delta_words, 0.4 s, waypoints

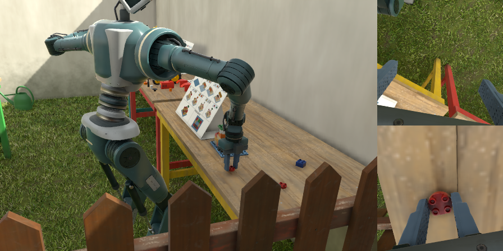R 180 621 1118, -1 100 2, 88 0 47, 30. L -379 370 1725, 0 100 0, -63 0 77, 110. Base. Camera 653, 1 37 93, 100 -2 0

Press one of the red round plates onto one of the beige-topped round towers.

R right 46 up 59 away 135 cw 11 close 30 L right 0 B500500500
